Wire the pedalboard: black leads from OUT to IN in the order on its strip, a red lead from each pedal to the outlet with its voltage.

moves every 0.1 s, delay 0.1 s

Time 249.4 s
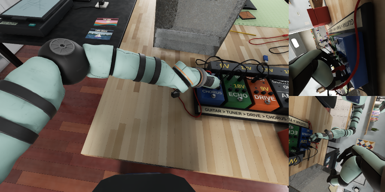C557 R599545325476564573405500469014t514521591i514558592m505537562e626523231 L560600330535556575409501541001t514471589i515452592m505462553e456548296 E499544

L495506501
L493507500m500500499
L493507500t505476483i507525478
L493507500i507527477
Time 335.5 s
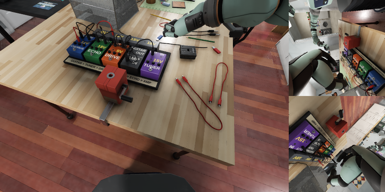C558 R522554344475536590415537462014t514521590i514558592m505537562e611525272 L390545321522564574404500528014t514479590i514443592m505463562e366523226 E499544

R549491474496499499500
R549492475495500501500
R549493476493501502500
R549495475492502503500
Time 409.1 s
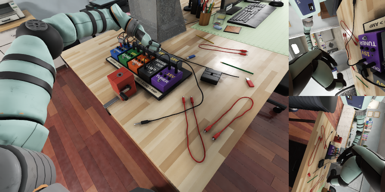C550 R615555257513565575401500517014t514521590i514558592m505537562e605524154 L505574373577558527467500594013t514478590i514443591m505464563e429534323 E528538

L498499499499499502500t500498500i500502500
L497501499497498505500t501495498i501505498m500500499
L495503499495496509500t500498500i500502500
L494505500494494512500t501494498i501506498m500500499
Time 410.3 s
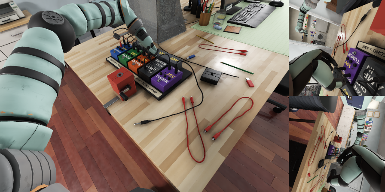C550 R615555256513565575401500517014t514521590i514558592m505537562e605524154 L497584375533592520444502583009t514476591i515445591m505464563e439531323 E528538

L496516500496496508500
L498521500498498504500
L499523500499499502500
L500522500
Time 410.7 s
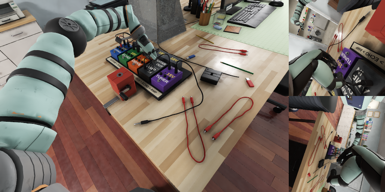C550 R615555256513565575401500517014t514521590i514558592m505537562e605524154 L496593375522596516440501580009t514476591i515445591m505464563e444535324 E528538

L500517500
L499511499
L498505499
Lt502502500
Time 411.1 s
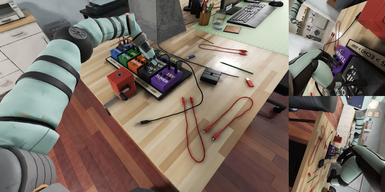C550 R615555256513564575401500517014t514521590i514558592m505537562e605524155 L497600376521596516440500580009t513475590i515445591m505464563e446540325 E528538

hold
hold
L498502499t503502501
L498506500
L498511502t504501501
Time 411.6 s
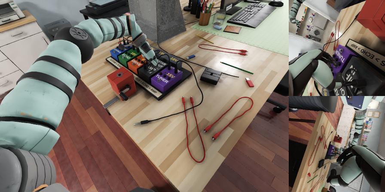C550 R615555256513564575401500517014t514521590i514558592m505537562e605524155 L497600376521596516440500580010t513476590i515445591m505464563e447540325 E528538

L498515502t504501501
L498515501
L498513500
L498510500
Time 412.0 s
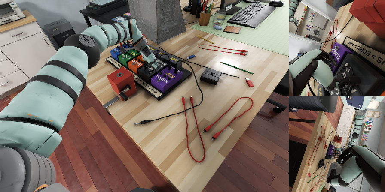C550 R615555257513564575401500517014t514521590i514558592m505537562e605524155 L497606377521596516440500580011t515477591i515445591m505464563e450546325 E528538

L498507499
Lt500494499i500505500
hold
hold
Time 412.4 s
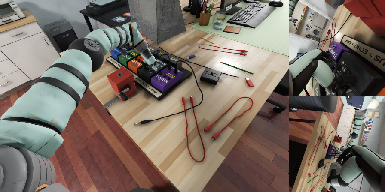C550 R615555257513564575401500517014t514521590i514558592m505537562e605524155 L497608378521596516440499580009t515477591i515446591m505464563e451548325 E528538

Lt500498500i501504501
Li501504501
Lt500499500i500504501
Lt500498500i500504501
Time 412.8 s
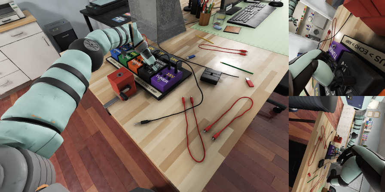C550 R615555257513564575401500517014t514521590i514558592m505537562e605524155 L497608377521596516440500580001t515472590i516451591m505464563e451548325 E528538

Lt500497500i500504500
Lt500496500i500504500
Lt500496500i500504500
L498501499t500496500
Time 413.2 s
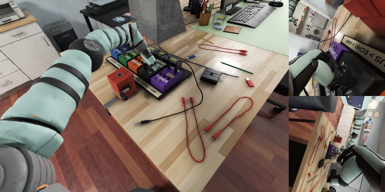C550 R615555257513564575401500517014t514521590i514558592m505537562e605524155 L497608377521596516439500580000t514469591i516455591m505464562e451548325 E528538

Lt500496500i500502500
Lt501495499i500499500
Lt501498498i501502499
Lt501496497i501505498m500500498
Lt501494497i501507497m500500497
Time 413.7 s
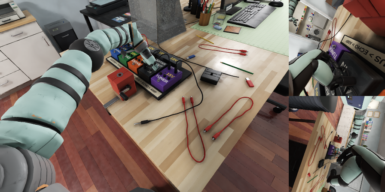C550 R615555257513564575401500517014t514521590i514558592m505537562e605524155 L497608378521596516439500580000t514468591i516455591m505464563e451548325 E528538

L497501498
L496500497m500500497
L494499495
L490498492m500500497
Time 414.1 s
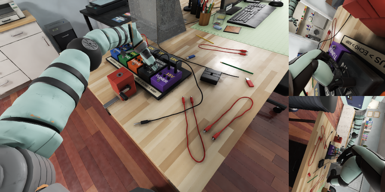C550 R615555257513565575401500517014t514521590i514558592m505537562e605524155 L496608377521596516440500580000t514468590i516456591m505464558e448546325 E528538

L487498490e483486500
L484498489m500500497
L483498488
L485499488t501495497m500500498
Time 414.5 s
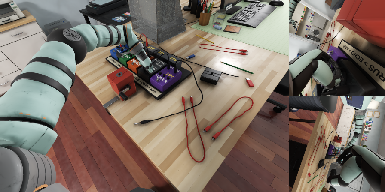C550 R615555256513564575401500517014t514521590i514558592m505537562e605524154 L491608373521596516440500580000t514468591i516455592m505464556e441541325 E528538

L488499491t501497498i501504498m500499498
L492498493m500499499
L496498495i501503499m500499501
Lm500500502
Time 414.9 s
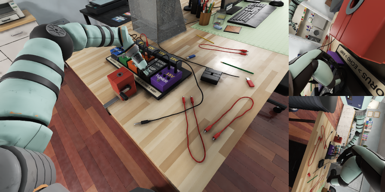C550 R615555256513564575401500517014t514521590i514558592m505537562e605524154 L487608370522596516439500580000t514468591i516456592m505463554e434537324 E528538

hold
L499499499
hold
Lt500498499i499501499m500500501
Lt500505500i498493500m500501503
Lt500512500i498485500m500500505
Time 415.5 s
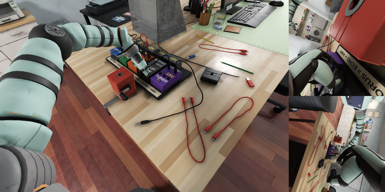C550 R615555256513565575401500517014t514521590i514558592m505537562e605524154 L487608369522596516440500580000t514469591i516456592m505463556e434537324 E528538

Lt500514501i498484500m500500502
Lt500510500m500500502
Lm500500503
hold
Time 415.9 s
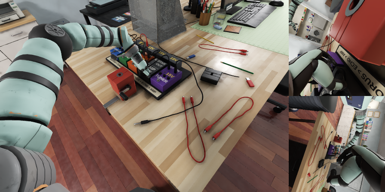C550 R615555256513564575401500517014t514521590i514558592m505537562e605524154 L487608369522596516440500580017t514481591i514440592m505463559e434537324 E528538

hold
L499497499t499501500
L499495499
L499490499
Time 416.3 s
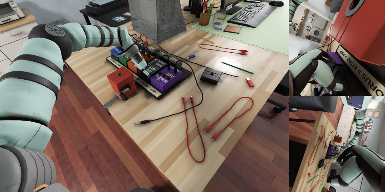C550 R615555256513565575401500517014t514521590i514558592m505537562e605524154 L487608369522596516440500580019t514483591i514438592m505463562e434537324 E528538

L500482500
L501474501
L503467502
L504464502
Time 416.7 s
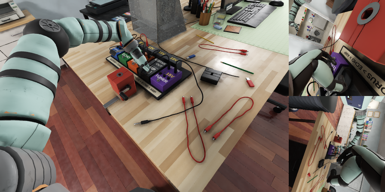C550 R615555256513565575401500517014t514521590i514558592m505537562e605524154 L487601370522596516440500580020t513483591i514438592m505463562e433533323 E528538

L504464503
L503469502
L502477501
L500486501
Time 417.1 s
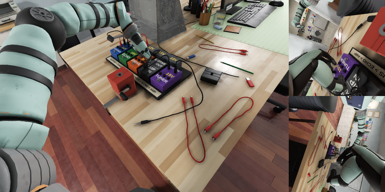C550 R615555256513564575401500517014t514521590i514558592m505537562e605524154 L489586371522596516439500580020t513483591i514438592m505463562e435527322 E528538

hold
hold
hold
L495495497501500499500
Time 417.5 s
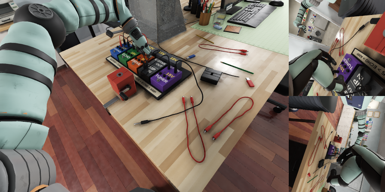C550 R615555256513565575401500517014t514521590i514558592m505537562e605524154 L489583372522596516440500580020t513483591i514438592m505463562e436527322 E528538

L489491495503499497500
L480484493505498494500
L472478490507498492500e460485485
L465472488508497490500e453484478
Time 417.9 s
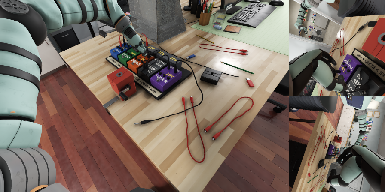C550 R615555256513565575401500517014t514521590i514558592m505537562e605524154 L483578370527594522438500578020t513483591i514438592m505463562e427523319 E528538

L460469487509496489500
L459468486510496488500
L458468486511497488500
L458468487510497489500
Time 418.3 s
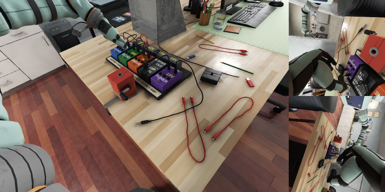C550 R615555256513564575401500517014t514521590i514558592m505537562e605524155 L467565365541583538433499574020t513483591i514438592m505463562e404518307 E528538

L459469488509497489500
L464472489509497490500
L470476490508497491500
L479482493505498494500
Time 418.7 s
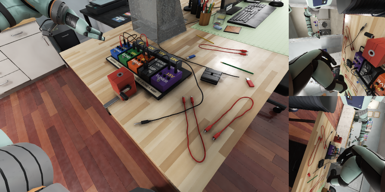C550 R616555257513564575401500517014t514521590i514558592m505537562e605524155 L451552361551569551430499571020t513483591i514438592m505463562e386524292 E528538

L488489495502499497500
L495494498501500498500
hold
hold
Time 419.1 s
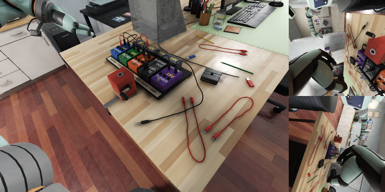C550 R616555257513565575401500517014t514521590i514558592m505537562e606524155 L446548360554564555429501570020t513483591i514438592m505463562e381527287 E528538

hold
hold
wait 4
B499503500
B498513500
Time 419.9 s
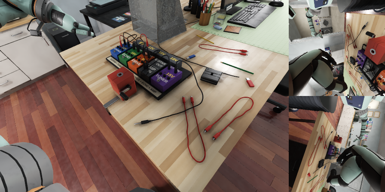C550 R616555257513565575401500517014t514521590i514558592m505537562e605524155 L446548360554564554429501570020t513483591i514438592m505463562e381527287 E528538

B495526500
B493538500
B491548500
B490555500
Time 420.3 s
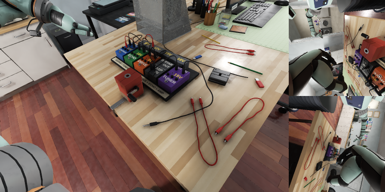C550 R615555257513564575401500517014t514521590i514558592m505537562e604524155 L445547360554564554429500570020t513483591i514438592m505463562e380527287 E528538

B489559500
B489558499
B490554499
B491547500
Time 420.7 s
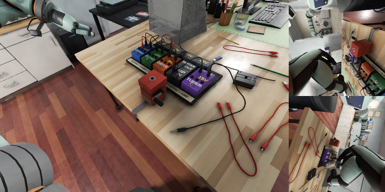C550 R616555257513565575401500517014t514521590i514558592m505537562e609524154 L446548360554564554429501570020t513483591i514438592m505463562e385527286 E528538

L503497498 B493537500
B495525500
B498512500
hold
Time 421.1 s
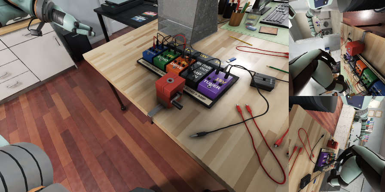C550 R616554256514565575401501517014t514521590i514558592m505537562e608524154 L447548360554564554429501570020t513483591i514438592m505463562e384527287 E528538

hold
hold
hold
hold
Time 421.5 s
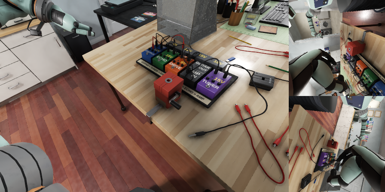C550 R615555257513565575401500517014t514521590i514558592m505537562e605524155 L446547360554564554429500570020t513483591i514438592m505463562e381527288 E528538

hold
hold
hold
hold
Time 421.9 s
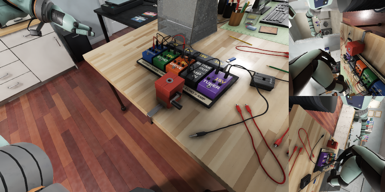C550 R616555257513565575401500517014t514521590i514558592m505537562e606524155 L446548360554564554429501570020t513483591i514438592m505463562e382527287 E528538

R496499501501500502500
R491499504501499506500
R485501509501498511500
R479503513502498515500
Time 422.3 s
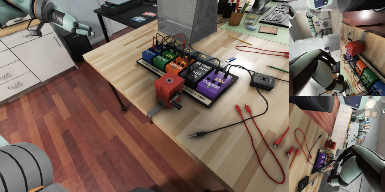C550 R612555259506565576402491516014t514521590i514558592m505537562e607524157 L446548360554564554429501570020t513483591i514438592m505463562e382527287 E528538

R472506518500499519500
R467509521497499522500
R465511523493499522500
R464513523490500521500
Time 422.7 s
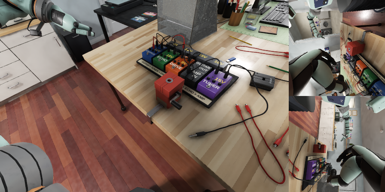C550 R599559267487566574408465515014t514521590i514558592m505537562e611525162 L446548360554564554429501570020t513483591i514438592m505463562e381527287 E528538

R465515523486502519500
R467517522483504517500
R468518521481505515500
R469518520480506514500
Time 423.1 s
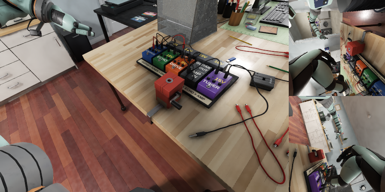C550 R584567277470575558421446529014t514521590i514558592m505537562e617528174 L446548360554564554429501570020t513483591i514438592m505463562e381527287 E528538

R472518519479508512500e507504533
R475519517479509511500e505502532
R476519516479510509500e503500532
R478519515479511508500e501497532
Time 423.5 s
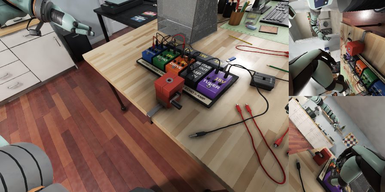C550 R571576285460584536437446556014t514521590i514558592m505537562e620531188 L446547360554564554429501570020t513483591i514438592m505463562e381527287 E528538

R479519514479511508500e498492534
R480518513479512507500e495490536
R481519513480513506500e492488537
R482519513480514506500e489486538
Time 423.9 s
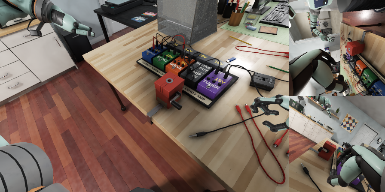C550 R562586291454588516455462581014t514521590i514558592m505537562e620528203 L446548360554564554429501570020t513483591i514438592m505463562e381527287 E528538

R483519512479514506500
R484519511480515505500
R485521509483514504500
R488522507486511504500
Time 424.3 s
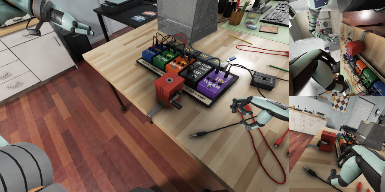C550 R554595296448585499477487596014t514521590i514558592m505537562e614521219 L446547359554564554429501570020t513483591i514438592m505463562e381527286 E528538

R492521505490508503500
R495519502494505501500
R498514500497502500500
R500508499
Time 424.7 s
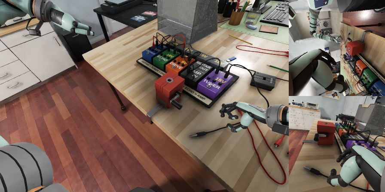C550 R551605298445583493487500599014t514521590i514558592m505537562e610523231 L446547359554564554429501570020t513483591i514438592m505463562e381527286 E528538

R501503498
hold
hold
R500498499
R499499499
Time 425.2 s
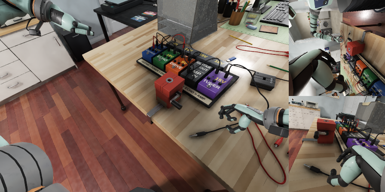C550 R551606298445583493487500599014t514521590i514558592m505537562e610524231 L446547359554564554429501570020t513483591i514438592m505463562e381527287 E528538

R497501499
R493504498
R487509497
R481514496500499500500
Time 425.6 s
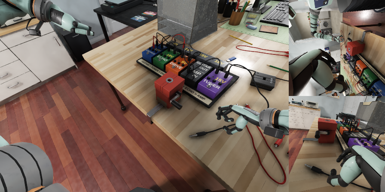C550 R547609298445583493487500599014t514521590i514558592m505537562e610526233 L446547359554564554429501570020t513483591i514438592m505463562e381527287 E528538

R479516495500498500500
R479517495
R483516496
R488514497501499500500
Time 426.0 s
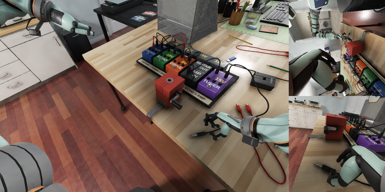C550 R539616297445583491485500599014t514521590i514558592m505537562e608532238 L446547359554564554429501570020t513483591i514438592m505463562e381527286 E528538

R493512498
R497510498
R499507498
R499504499
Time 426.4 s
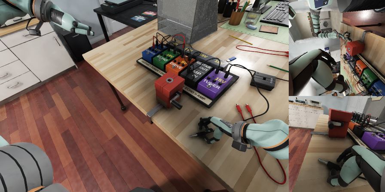C550 R537621296445583491484500599014t514521590i514558592m505537562e608539240 L446547359554564554429501570020t513483591i514438592m505463562e381527286 E528538

R500501499
hold
Rt500502500i500497500
Rt500505500i500495500
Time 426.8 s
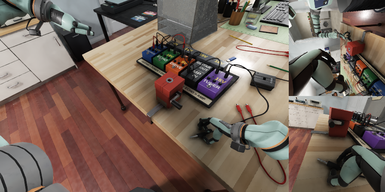C550 R536622296445583491484500599013t514521590i514557592m505537562e608540240 L446547359554564554429501570020t513483591i514438592m505463562e381527287 E528538

hold
Ri501495500
Rt500497500i501495500
Ri501495500
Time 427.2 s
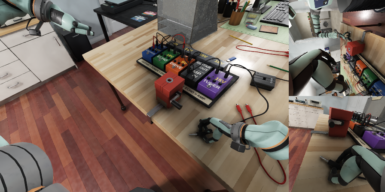C550 R536622296445583491484500599007t514525590i515552592m505537562e608540240 L446547359554564554429501570020t513483591i514438592m505463562e381527287 E528538

Ri501495500
Ri500495500
Ri500495500
Rt500501500i500499499
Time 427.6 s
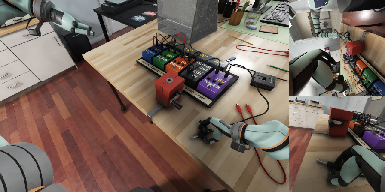C550 R536622296445583491484500599008t514521590i516546592m505537562e608540240 L446547359554564554429501570020t513483591i514438592m505463562e381527287 E528538

Rt500507498i501495496m500500499
Rt501513495i502490493m500500497
Rt502515493i503487491
R500496499m500500497
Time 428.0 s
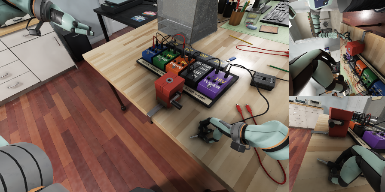C550 R536622296445583491484500599003t514525590i516546591m505537560e608540240 L446547359554564554429501570020t513483591i514438592m505463562e381527286 E528538

R500492499t502514494i503485491m500500497
R500484498
R500476498m500500497
R500466499
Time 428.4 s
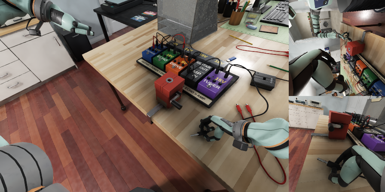C550 R536618296445583492484500599003t515525591i516545592m505537557e608537240 L446547359554564554429501570020t513483591i514438592m505463562e381527286 E528538

R500457499
R501453499t501514493m500500498
R500453499
R500453499
